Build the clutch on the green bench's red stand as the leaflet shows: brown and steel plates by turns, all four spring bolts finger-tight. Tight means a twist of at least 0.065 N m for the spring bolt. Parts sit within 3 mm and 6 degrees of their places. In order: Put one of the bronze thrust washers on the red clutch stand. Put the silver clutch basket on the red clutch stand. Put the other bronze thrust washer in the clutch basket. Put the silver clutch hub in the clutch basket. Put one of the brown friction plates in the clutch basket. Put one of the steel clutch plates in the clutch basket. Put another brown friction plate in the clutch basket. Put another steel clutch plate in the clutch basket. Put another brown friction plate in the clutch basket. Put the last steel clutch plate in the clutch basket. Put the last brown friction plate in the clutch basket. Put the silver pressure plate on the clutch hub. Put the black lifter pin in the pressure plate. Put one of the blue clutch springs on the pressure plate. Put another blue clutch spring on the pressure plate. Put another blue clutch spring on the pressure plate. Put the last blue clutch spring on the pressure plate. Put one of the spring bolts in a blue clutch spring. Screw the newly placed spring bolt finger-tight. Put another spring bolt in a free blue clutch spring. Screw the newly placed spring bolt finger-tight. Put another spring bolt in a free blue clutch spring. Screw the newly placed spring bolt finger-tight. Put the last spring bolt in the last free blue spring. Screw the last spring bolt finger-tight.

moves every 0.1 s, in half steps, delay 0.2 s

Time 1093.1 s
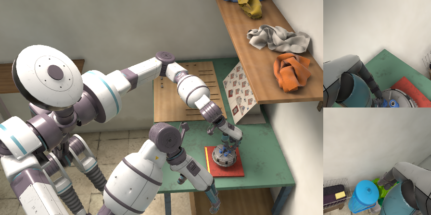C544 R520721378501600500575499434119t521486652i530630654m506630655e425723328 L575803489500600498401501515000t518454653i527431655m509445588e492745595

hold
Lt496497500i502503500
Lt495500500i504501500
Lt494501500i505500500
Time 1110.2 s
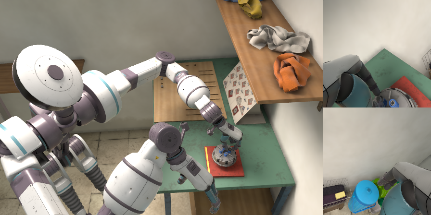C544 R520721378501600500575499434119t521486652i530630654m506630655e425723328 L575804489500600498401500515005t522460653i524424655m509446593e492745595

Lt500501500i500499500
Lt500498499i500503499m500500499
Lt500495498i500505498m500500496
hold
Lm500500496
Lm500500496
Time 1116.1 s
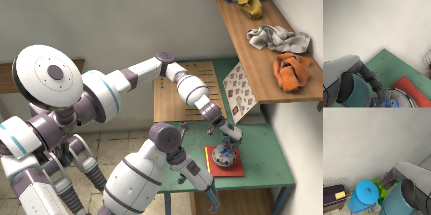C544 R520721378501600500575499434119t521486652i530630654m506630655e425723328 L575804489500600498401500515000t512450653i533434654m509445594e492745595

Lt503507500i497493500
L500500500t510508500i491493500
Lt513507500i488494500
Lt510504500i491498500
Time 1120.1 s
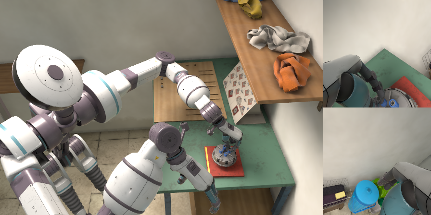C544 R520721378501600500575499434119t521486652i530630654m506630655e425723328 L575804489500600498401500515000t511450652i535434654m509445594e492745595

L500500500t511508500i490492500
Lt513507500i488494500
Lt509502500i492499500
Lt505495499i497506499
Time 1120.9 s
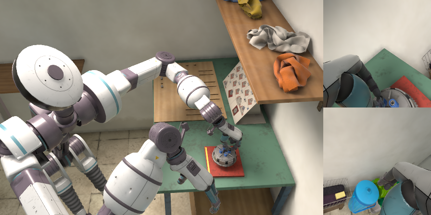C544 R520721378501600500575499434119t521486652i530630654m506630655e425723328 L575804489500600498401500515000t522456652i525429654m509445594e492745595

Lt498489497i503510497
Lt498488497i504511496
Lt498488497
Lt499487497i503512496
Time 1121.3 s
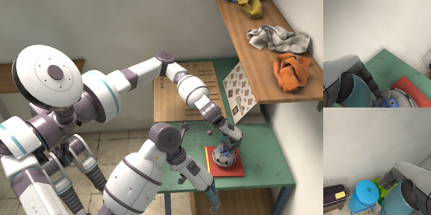C544 R520721378501600500575499434119t521486652i530630654m506630655e425723328 L575804489500600498401500515000t520455652i526430654m509445594e492745595

Lt499487498i502512497
Lt500487498
Li500511497
Lt496500500i504500500
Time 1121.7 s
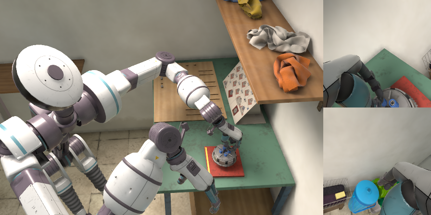C544 R520721378501600500575499434119t521486652i530630654m506630655e425723328 L575804489500600498401500515000t515452652i531432654m509445594e492745595

Lt494502500i505498500
Lt496504500i504496500
Lt501507500i498493500
Lt509508500i492492500
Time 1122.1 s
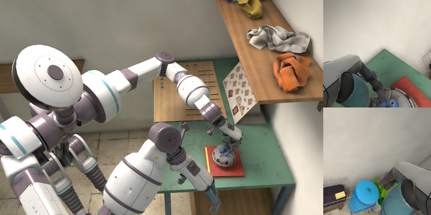C544 R520721378501600500575499434119t521486652i530630654m506630655e425723328 L575804489500600498401500515000t510450653i535434654m509445594e492745595

Lt513508500i488493500
Lt511505500i490497500
Lt506499499i495504499
Lt503491498i500510498
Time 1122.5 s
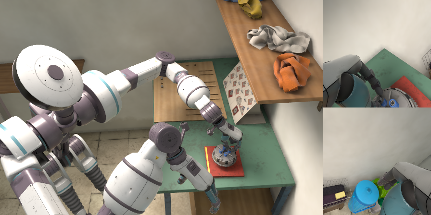C544 R520721378501600500575499434119t521486652i530630654m506630655e425723328 L575804489500600498401500515003t519458652i527424654m509445594e492745595

Lt502487497i502513497
Lt499489498i502511498
Li501510497
Lt498489497i502510496
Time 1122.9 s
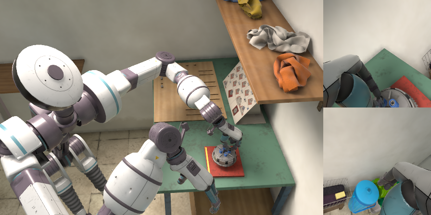C544 R520721378501600500575499434119t521486652i530630654m506630655e425723328 L575804489500600498401500515000t522456652i525429653m509445594e492745595

Lt498489497i503511496
Lt498488497i504511497
Lt498487497i504511497
Li504512497
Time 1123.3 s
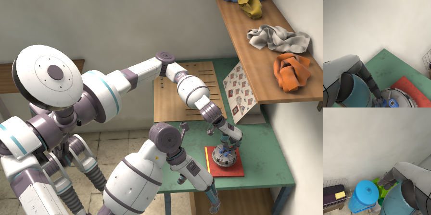C544 R520721378501600500575499434119t521486652i530630654m506630655e425723328 L575804489500600498401500515000t520455652i526430654m509445594e492745595

Lt500487498
Li501512496
Lt496499500i502501500
Lt494502500i504499500
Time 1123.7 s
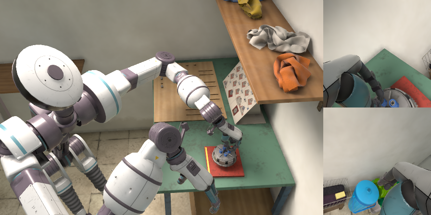C544 R520721378501600500575499434119t521486652i530630654m506630655e425723328 L575804489500600498401500515000t514451652i532433654m509445594e492745595

Lt495503500i504497500
L500502500t499506500i501495500
Lt506508500i495493500
Lt512508500i489493500
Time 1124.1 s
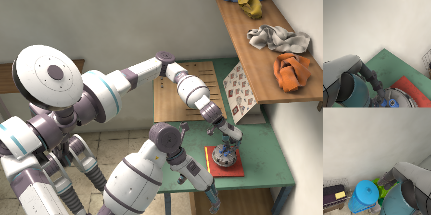C544 R520721378501600500575499434119t521486652i530630654m506630655e425723328 L575804489500600498401500515000t508451652i536433654m509445594e492745595

Lt513507500i489495500
Lt508501500i493500500
Lt504494499i498507499
Lt502487497i501513497
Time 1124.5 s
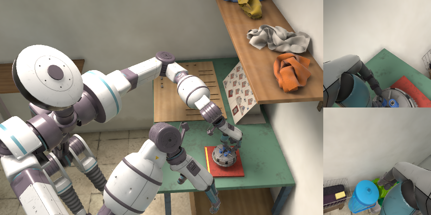C544 R520721378501600500575499434119t521486652i530630654m506630655e425723328 L575804489500600498401500515003t519459652i527425654m509445594e492745595

Lt499488498i502513497
hold
Lt498490497
Lt498489497i503511496
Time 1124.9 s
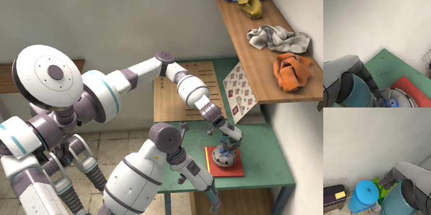C544 R520721378501600500575499434119t521486652i530630654m506630655e425723328 L575804489500600498401500515000t522455652i524429654m509445594e492745595

Lt498488497i504511496
Lt498488497i504511496
Lt499487497i503511496
Lt500487498i502512497
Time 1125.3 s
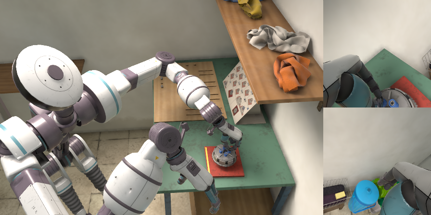C544 R520721378501600500575499434119t521486652i530630654m506630655e425723328 L575804489500600498401501515000t519454652i527430654m509445594e492745595

hold
Lt496498500i503503500
Lt495500500i504500500
Lt494502500i505498500
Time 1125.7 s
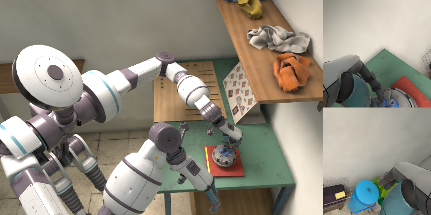C544 R520721378501600500575499434119t521486652i530630654m506630655e425723328 L575804489500600498401501515000t514451653i532433654m509445594e492745595

Lt497504500i502496500
Lt503507500i497494500
Lt510508500i491493500
Lt513508500i488494500
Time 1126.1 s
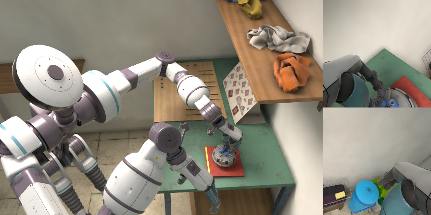C544 R520721378501600500575499434119t521486652i530630654m506630655e425723328 L575804489500600498401500515000t508452653i537432654m509445594e492745595

Lt510504500i491498500
Lt506497499i496505499
Lt503489498i501511498
Lt502487497i502513497
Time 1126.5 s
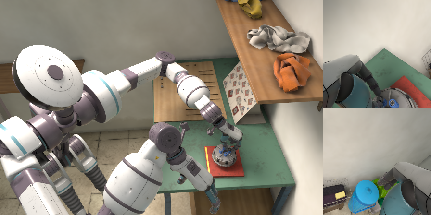C544 R520721378501600500575499434119t521486652i530630654m506630655e425723328 L575804489500600498401500515004t521460653i525424654m509445594e492745595

Lt499489497
Lt498490497i502511496
Lt498489497
Lt498488497i504511496
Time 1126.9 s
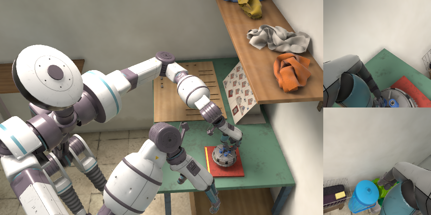C544 R520721378501600500575499434119t521486652i530630654m506630655e425723328 L575804489500600498401500515000t522455652i524429654m509445594e492745595

Lt498488497
Lt498487497i504511496
Lt499487498i503512497
Lt500487498
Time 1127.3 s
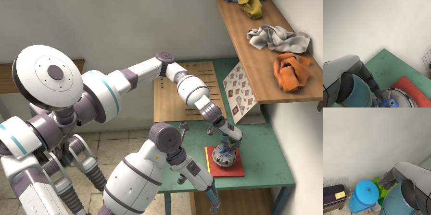C544 R520721378501600500575499434119t521486652i530630654m506630655e425723328 L575804489500600498401500515000t517454652i528431654m509445594e492745595

Li501512497
Lt496500500i503501500
Lt494502500i505498500
Lt495504500i503496500
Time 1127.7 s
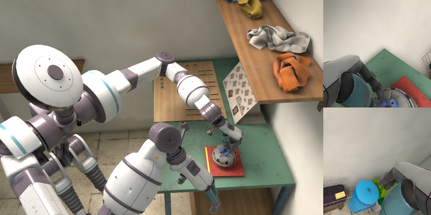C544 R520721378501600500575499434119t521486652i530630654m506630655e425723328 L575804489500600498401500515000t513450653i533434654m509445594e492745595

Lt500506500i499494500
Lt507508500i493492500
L500500500t513508500i489493500
Lt512506500i490496500
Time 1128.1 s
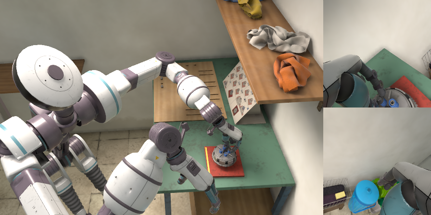C544 R520721378501600500575499434119t521486652i530630654m506630655e425723328 L575804489500600498401500515000t508453652i536431654m509445594e492745595

Lt508500499i494502499
Lt504492498i499509498
Lt502487497i501513497
Lt499489498i502512497
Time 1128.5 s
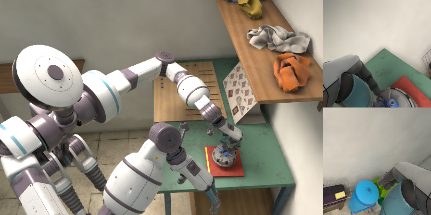C544 R520721378501600500575499434119t521486652i530630654m506630655e425723328 L575804489500600498401500515004t522459652i524425654m509445594e492745595

Lt498490498
hold
Lt498489497i503511497
Lt498488497i504511497
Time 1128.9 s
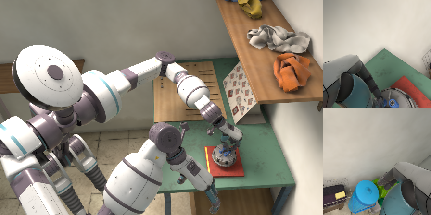C544 R520721378501600500575499434119t521486652i530630654m506630655e425723328 L575804489500600498401500515000t522455652i525430654m509445594e492745595

Lt497487497i504512496
Li504512496
Lt499487497i503512496
Lt500487498i501512497
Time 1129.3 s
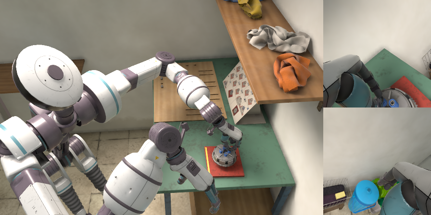C544 R520721378501600500575499434119t521486652i530630654m506630655e425723328 L575804489500600498401500515000t518454652i528430654m509445594e492745595

Lt495498500i502502500
Lt494501500i504500500
Lt494502500i505498500
Lt498504500i502496500
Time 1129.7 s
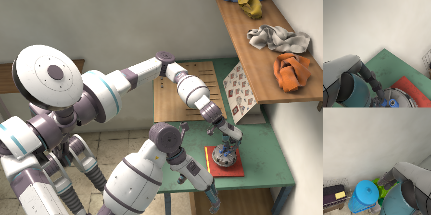C544 R520721378501600500575499434119t521486652i530630654m506630655e425723328 L575804489500600498401500515000t513451653i533433654m509445594e491745595

Lt504507500i495493500
Lt511508500i490493500
Lt513508500i488494500
Lt509503500i492499500
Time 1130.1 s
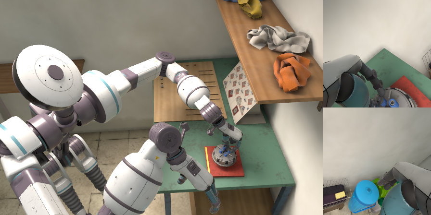C544 R520721378501600500575499434119t521486652i530630654m506630655e425723328 L575804489500600498401500515000t510454652i536429654m509445594e492745595

Lt505496499i497506499
Lt502488497i501512497
Lt502487497i502513497
Lt499489498i502511497
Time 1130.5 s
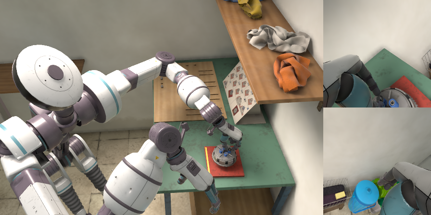C544 R520721378501600500575499434119t521486652i530630654m506630655e425723328 L575804489500600498401500515003t522458652i524426654m509445594e492745595

Lt498489498i502511497
Lt497489497i503511496
Lt498488496i504512496
Lt497487497i504512496
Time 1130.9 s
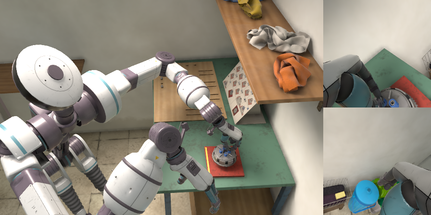C544 R520721378501600500575499434119t521486652i530630654m506630655e425723328 L575804489500600498401500515000t521455653i525429654m509445594e491745595

Li504513496
Lt498486497
Lt501489498i502513497
Lt502490498
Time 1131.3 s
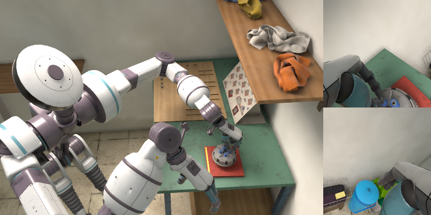C544 R520721378501600500575499434119t521486652i530630654m506630655e425723328 L575804489500600498401501515000t515451652i530431654m509445594e492745595

Lt501497500i501507498
Lt497503501i503501499
Lt494506501i505498499
Lt496507501i502497500
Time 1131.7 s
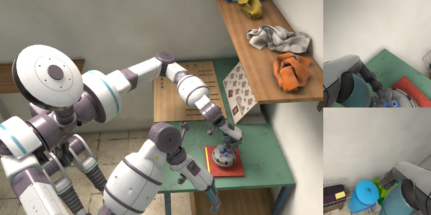C544 R520721378501600500575499434119t521486652i530630654m506630655e425723328 L576804489500600498401501515000t513447652i534434655m509445594e492745595

Lt501508500i497494500
Lt508508500i491492500
Lt511508500i489493500
Lt499499500i501501500
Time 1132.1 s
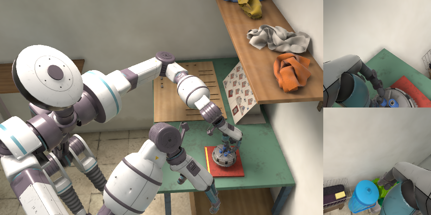C544 R520721378501600500575499434119t521486652i530630654m506630655e425723328 L575804489500600498401500515000t510454652i535429654m509445594e492745595

Lt502502501i498499501m500500499
Lt504504501i495498501m500501499
hold
Lt506506501
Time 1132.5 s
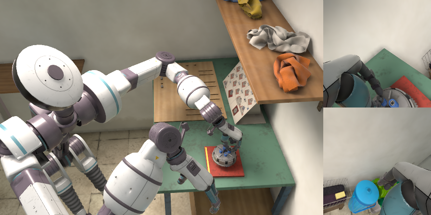C544 R520721378501600500575499434119t521486652i530630654m506630655e425723328 L575804489500600498401500515000t515456652i530425655m509445594e492745595

L500500500500492500500t502503501
L500500500502480501500t500501500
L501500498502470501500e532460485
L499500497500466500500
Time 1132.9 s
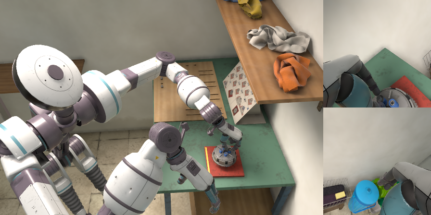C544 R520721378501600500575499434119t521486652i530630654m506630655e425723328 L575804489500600498401500512007t522462654i523423655m509446593e492744595

L499500497500464500500
L499500497502464501500e553410469
L502498501502464501500e562368460
L504496502503466499500e563346449
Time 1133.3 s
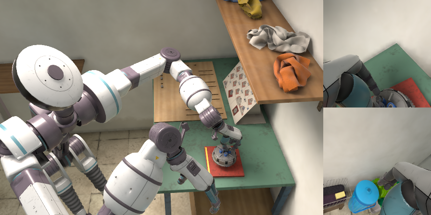C544 R520721378501600500575499434119t521486652i530630654m506630655e425723328 L575805488500600498401499485006t521461653i523423655m509446593e501732590

L499500502502466501500
L499496497502466501500
L501496498500466500500
L500500500502466501500
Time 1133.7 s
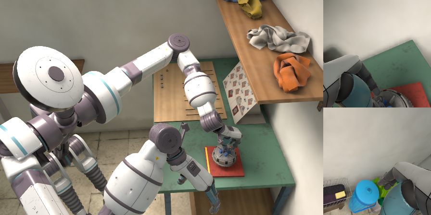C544 R520722378501600500575500434119t521486652i530630654m506630655e425724328 L575805489500600499407499464006t521461653i523423655m509446593e510710582

L498500499501464503500
L499498497502464501500
L499500497500472500500
L501500498502486501500
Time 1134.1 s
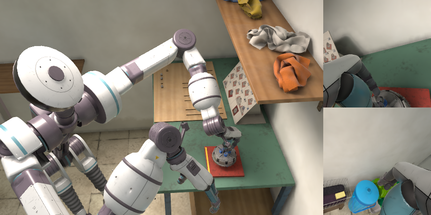C544 R520721378501600500575499434119t521486652i530630654m506630655e425724328 L575804489500600499419499441006t521461653i523423655m509446593e517698571

Lt501501501
hold
L499500502500500500500t500498500i500504500
Lt500495500i501506500
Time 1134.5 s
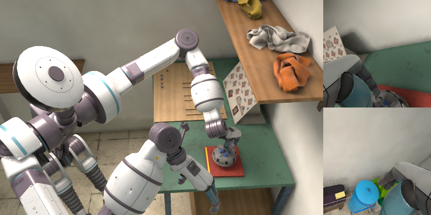C544 R520721378501600500575499434119t521486652i530630654m506630655e425724328 L575804488500600499425499434006t521460653i523423655m509446593e520694565

Li501506500
Lt500495500i501506500
Lt500501500i501506500
L500502500t501490497i502510497m500500499
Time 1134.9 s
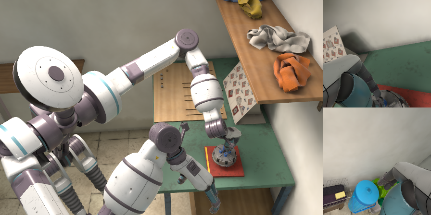C544 R520721378501600500575499434119t521486652i530630654m506630655e425724328 L575804489500600499425499434000t522457654i524428655m509446593e520694566

Lt502478492i503521491m500500496
Lt504468487i506530485
Li506529486m500500496
Lt504469487m500500496
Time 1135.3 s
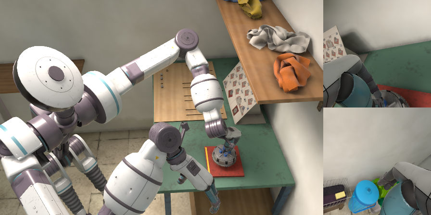C544 R520721378501600500575499434119t521486652i530630654m506630655e425724328 L575804489500600499425499434000t522456653i524431655m509446591e520694565

Lt504469487m500500496
Lm500500496
hold
Li506529486m500500496
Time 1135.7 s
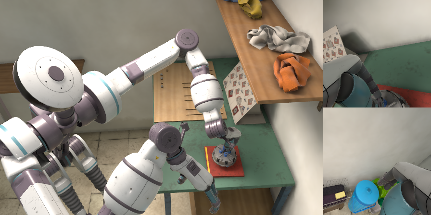C544 R520721378501600500575499434119t521486652i530630654m506630655e425724328 L575804489500600500425500434000t521455653i525432655m509446586e520694565

hold
Lm500500496
hold
Lm500499498
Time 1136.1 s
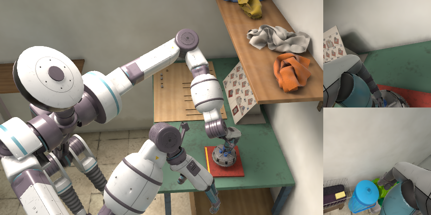C544 R520721378501600500575499434119t521486652i530630654m506630655e425724328 L575804489500600500425500434000t521455653i525432655m509446581e520694565

hold
hold
hold
hold
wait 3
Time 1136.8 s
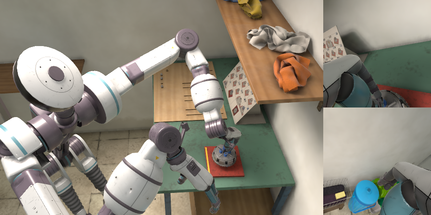C544 R520721378501600500575499434119t521486652i530630654m506630655e425724328 L575804489500600500425499434000t520455653i525432655m509445579e520694565

hold
Lt506469487
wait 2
L500500500500510500500
L500500500500520500500
L500500500500526500500
L500500500500526500500
L502500501497526501500
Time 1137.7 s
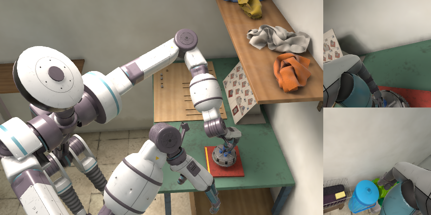C544 R520721378501600500575499434119t521486652i530630654m506630655e425724328 L575804488500600500419500441000t521455653i525432655m509445579e519695568

L502500501497526501500
hold
L500500500500506500500
hold
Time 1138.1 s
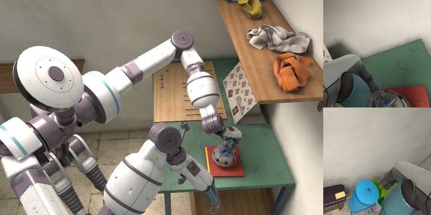C544 R520721378501600500575499434119t521486652i530630654m506630655e425724328 L575804489499600499410499456000t522455653i525432655m509445579e515701575

hold
L500500500500514500500
L501500503500526500500
L501502503498530499500e462580555
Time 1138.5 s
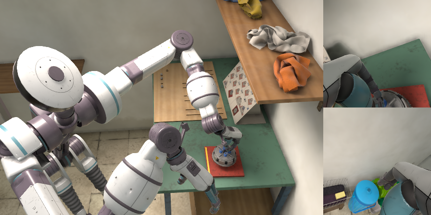C544 R520721378501600500575499434119t521486652i530630654m506630655e425724328 L575804488499600500410499457000t522455653i525432655m509445579e514702576

L500502500498530499500e452616556
L500502500500532500500e445640553
L500504500500532500500
L502504501498530499500
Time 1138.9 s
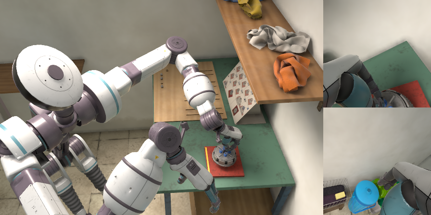C544 R520721378501600500575499434119t521486652i530630654m506630655e425723328 L575804489500600500403499478000t522455653i525432655m509445579e507716585

L501504503497530501500
L501502503500532500500
L501502503500532500500
L501504503500532500500
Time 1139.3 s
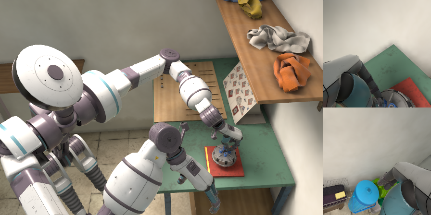C544 R520721378501600500575499434119t521486652i530630654m506630655e425723328 L575804488499600499400499499000t522455653i525432655m509445579e498738592

L501504503499528502500
L499502502499518502500
hold
L500504500500502500500
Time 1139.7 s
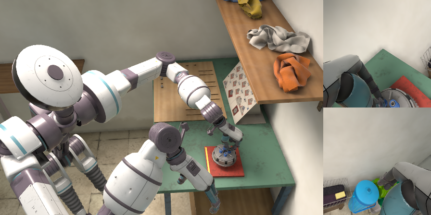C544 R520721378501600500575499434119t521486652i530630654m506630655e425723328 L576804488500600500402500520000t524455653i525432655m509445579e492745595

hold
L499502502
L499502502500502500500
L499504502500510500500
